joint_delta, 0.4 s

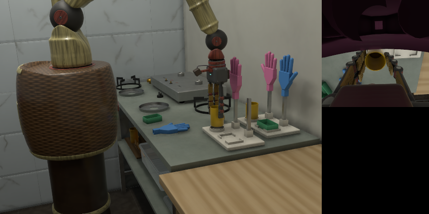R joints 14 39 23 93 0 25 -23, 592 -144 918, 0 0 -100, 14 -99 0, 50. Torso joints 379. Base. Camera 216 -1432 1322, 11 96 -27, 99 -13 -5

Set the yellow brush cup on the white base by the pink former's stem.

R498514504490500491502496 B500500500
